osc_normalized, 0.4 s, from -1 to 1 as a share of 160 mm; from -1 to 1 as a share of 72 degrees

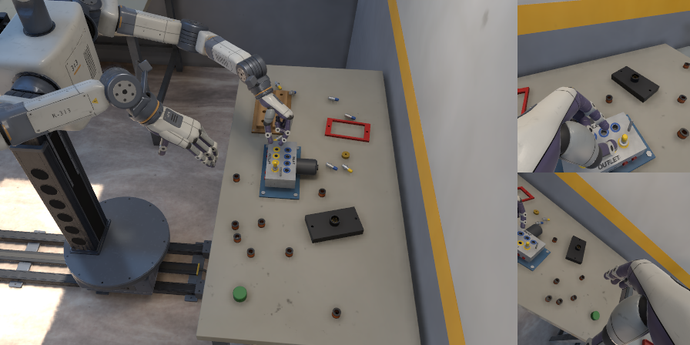R 487 -321 371, 0 0 -100, 100 0 0, 96, tips 15 -12 123, 21 106 124, 4 106 125, -13 107 122, -28 104 102. L 678 -48 142, -9 -58 -81, -99 11 3, 6, tips 16 -32 124, 16 -63 125, 7 -43 70, -10 -42 61, -22 -40 55. Base. Camera 704 -996 1144, -5 63 -77, 100 8 0

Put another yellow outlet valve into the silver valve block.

[0.000, 0.000, 0.000, 0.000, 0.000, 0.000, -1.00, 0.000, 0.000, 0.000, 0.000, 0.000, 0.000, 0.000, 0.000, 0.000, 0.000, 0.000, 0.000, 0.000, 0.000, 0.000, -0.037, 0.559, -0.104, 0.104, 0.026, 0.130, 0.86, 0.000, 0.000, 0.000, 0.000, 0.000, 0.000, -0.003, -0.007, 0.011, 0.000, 0.001, 0.010, 0.005, 0.013, 0.012, 0.000, 0.000, 0.000]
